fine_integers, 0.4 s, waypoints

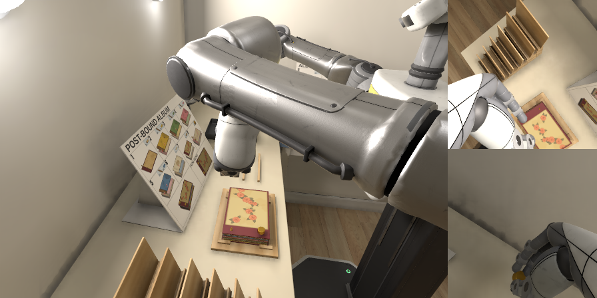R 766 -355 873, 0 0 -100, 100 -4 0, 11, tips 16 37 134, 26 62 135, 6 65 135, -11 46 60. L 477 251 1125, 2 -76 -65, 2 -65 76, 10, tips 15 -31 134, 17 -69 135, 7 -47 80, -11 -43 71. Base. Camera 433 700 1411, 11 -85 -52, -99 -15 4
76559,-35465,87275,-22630,-21785,3,1060,1628,3659,13379,2597,6153,13475,613,6523,13513,-1069,4593,6047,47732,25068,112465,22726,333,138,1047,1540,-3142,13423,1665,-6894,13543,660,-4725,8042,-1067,-4293,7115,0,0,0

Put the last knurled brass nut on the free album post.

72605,-36069,88275,-22631,-21741,-73,0,1723,4727,13080,2508,5732,13379,688,6026,13307,-1065,4545,6055,47774,25064,112521,22640,415,216,1064,1530,-3133,13424,1651,-6996,13493,630,-4722,8001,-1102,-4386,7094,10,59,-2
